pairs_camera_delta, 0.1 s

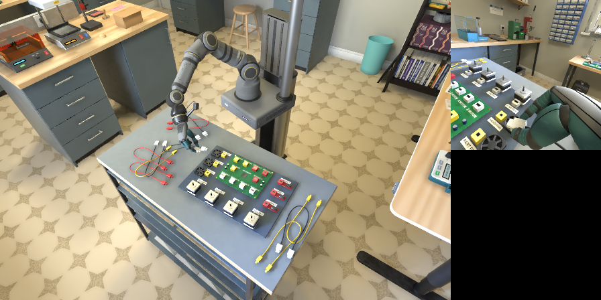R -122 -9 1114, 59 68 44, -35 70 -62, 6, tips 13 28 104, 13 54 105, 6 37 55. Base. Camera 1758, -5 -68 -73

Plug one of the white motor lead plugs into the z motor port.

position x=+10 y=+13 z=-13 rotation rx=+1.9 ry=-11.1 rz=-0.8 grip=-6 thumb thumb_x=+0 thumb_y=+5 thumb_z=-1 index index_x=+1 index_y=-5 index_z=-1 middle middle_x=+0 middle_y=+0 middle_z=+0 | base forward=+0 left=+0 turn_left=+0.0
